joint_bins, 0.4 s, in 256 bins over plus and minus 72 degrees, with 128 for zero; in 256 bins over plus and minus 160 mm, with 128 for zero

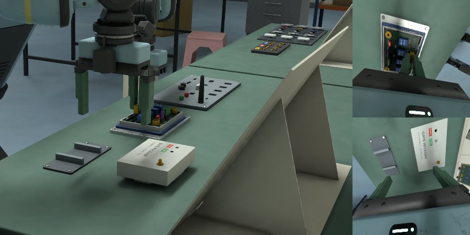R joints 133 39 -96 78 -82 92 -54, 610 -268 114, 1 0 -100, 100 5 1, 109. L joints 132 10 -102 87 -80 79 -12, 515 -7 50, 1 -1 -100, -100 -5 -1, 10. Torso joints 326. Base. Camera 1104 -1095 412, -39 87 -30, 90 43 5

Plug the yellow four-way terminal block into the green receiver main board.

128 128 128 128 128 128 128 254 127 128 127 128 127 127 128 0 128 128 128 128
